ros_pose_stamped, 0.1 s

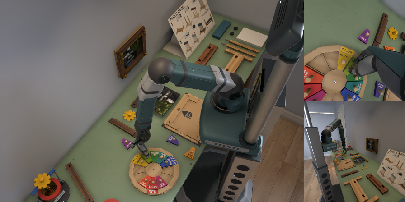R 382 211 43, -48 37 -80, 63 -49 -60, 0, tips 18 41 124, 18 62 109, 6 44 74. Base. Camera 128 846 1424, 19 -57 -80, -96 -27 -3
pose: {position: {x: 0.3823, y: 0.2112, z: 0.0430}, orientation: {x: -0.852, y: -0.416, z: 0.140, w: 0.285}}
gripper: {position: 0.0000}
thumb: {thumb_x: 0.0185, thumb_y: 0.0413, thumb_z: 0.1237}
index: {index_x: 0.0178, index_y: 0.0617, index_z: 0.1089}
middle: {middle_x: 0.0062, middle_y: 0.0437, middle_z: 0.0741}
base: {forward: 0.0000, left: 0.0000, turn_left: 0.000}

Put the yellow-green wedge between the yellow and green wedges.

pose: {position: {x: 0.3814, y: 0.2110, z: 0.0369}, orientation: {x: -0.853, y: -0.415, z: 0.139, w: 0.285}}
thumb: {thumb_x: 0.0182, thumb_y: 0.0462, thumb_z: 0.1221}
index: {index_x: 0.0181, index_y: 0.0598, index_z: 0.1083}
base: {forward: 0.0001, left: 0.0000, turn_left: 0.000}
